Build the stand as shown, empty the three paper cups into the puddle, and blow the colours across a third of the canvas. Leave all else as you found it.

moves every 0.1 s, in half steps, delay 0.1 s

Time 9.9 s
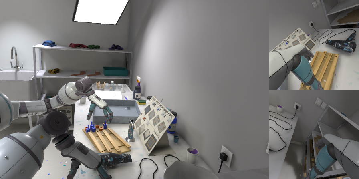C516 R465635409500600500598500481119t521486652i530630654m506630655e378624326 L451646569500600499402500518119t521513652i530370654m506370654e346653628

hold
L487480486500506500500
L470446465500516500500
L457422452502522498500
L454418448500522498500
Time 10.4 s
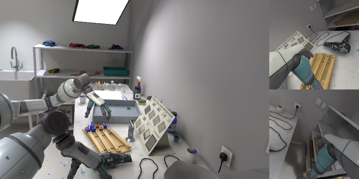C516 R465635409500600500598500481119t521486652i530630654m506630655e378624326 L446636563500600500404500527119t521513652i530370654m506370654e347646630

L466440462500516500500
L484472483
L497496496498502502500
hold
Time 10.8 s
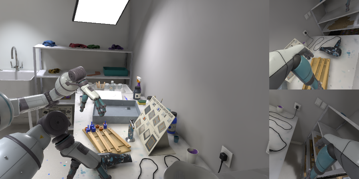C516 R465635409500600500598500481119t521486652i530630654m506630655e378624326 L441628558501600500406500534119t521514652i530370654m506370654e348639631

hold
hold
B500502501
B500504501
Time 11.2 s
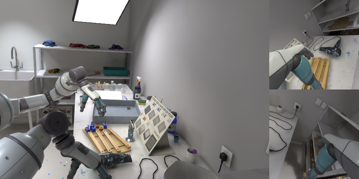C516 R465635409500600500598500481119t521486652i530630654m506630655e378624326 L441628558500600500406500534119t521514652i530370654m506370654e348639631

B500506502
B500508503
B500510504
B500512504
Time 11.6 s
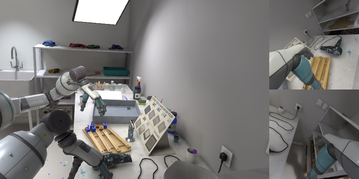C516 R466635414500600500598500482119t521486652i530630654m506630655e380624331 L441628563500600500406500533119t521514652i530370654m506370654e347639635

B500514505
B500516506
B500517506
B500519507
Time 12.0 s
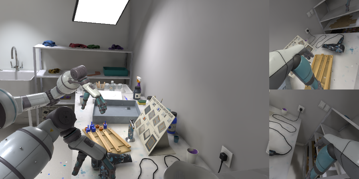C516 R469635424500600500599500484119t521486652i530630654m506630655e384624339 L441628572500600499405500532119t521514652i530370654m506370654e346639643

B499521507
B499523508
B500524509
B500526510
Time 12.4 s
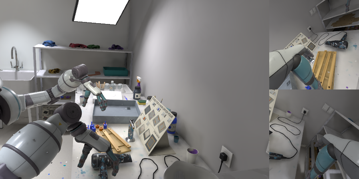C516 R471635438500600500599500486119t521486652i530630654m506630655e388624351 L439628585500600499404500529119t521514652i530370654m506370654e343639654

B500528510
B500529510
B500530511
B499532511
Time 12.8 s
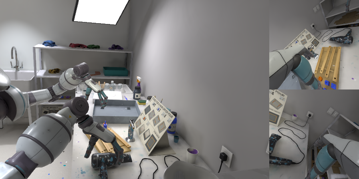C516 R474635456500600500599500489119t521486652i530630654m506630655e394624366 L438628603500600499404500526119t521514652i530370654m506370654e339639668

B499533512
B499534512
B500535513
B500536513
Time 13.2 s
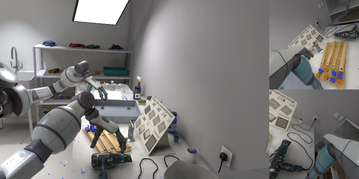C516 R476635475500600500600500492119t521486652i530630654m506630655e398624380 L436628620500600499403500523119t521514652i530370654m506370654e336639680

B499537513
B499538513
B499539514
B500539514
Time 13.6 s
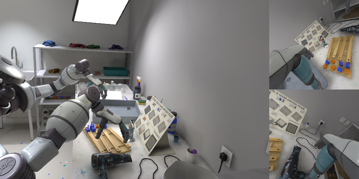C516 R479635498500600500600500496119t521486652i530630654m506630655e404624401 L432628642500600499402500520119t521514652i530370654m506370654e330639698

B500540514
B499540515
B499541515
B499541515
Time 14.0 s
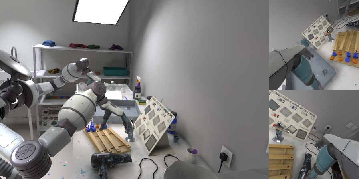C516 R480635528500600500600500501119t521486652i530630654m506630655e411624429 L426628668500600499401500515119t521514652i530370654m506370654e321639721

B499541515
B499541515
B500541514
B500541514
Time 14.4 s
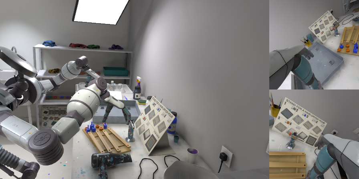C516 R480635551500600500600500505119t521486652i530630654m506630655e415624446 L421628689500600499401500511119t521514652i530370654m506370654e314639736

B499541515
B499541515
B499540515
B499540514
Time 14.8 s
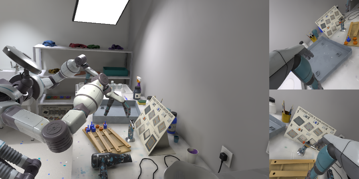C516 R479635580500600500599500510119t521486652i530630654m506630655e419624476 L413628716500600499400500506119t521514652i530370654m506370654e303639759

B500539514
B500538514
B499537514
B499537513
